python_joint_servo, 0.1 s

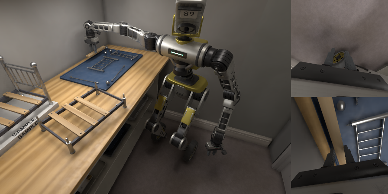R joints 84 106 -81 49 -91 93 -72, 124 -768 878, 0 -1 -100, -25 97 -1, 28. L joints -33 18 -2 64 -153 33 -146, 50 349 350, 0 0 -100, 71 -71 0, 30. Torso joints 306. Base. Camera 906 397 1430, -62 -48 -62, -62 79 0
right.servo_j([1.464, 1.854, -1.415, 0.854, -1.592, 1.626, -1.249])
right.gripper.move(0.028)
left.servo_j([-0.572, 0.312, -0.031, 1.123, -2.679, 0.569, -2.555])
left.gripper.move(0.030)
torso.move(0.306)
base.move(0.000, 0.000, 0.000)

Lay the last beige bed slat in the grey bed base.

right.servo_j([1.462, 1.906, -1.368, 1.137, -1.599, 1.685, -0.923])
right.gripper.move(0.000)
left.servo_j([-0.573, 0.312, -0.031, 1.124, -2.680, 0.571, -2.555])
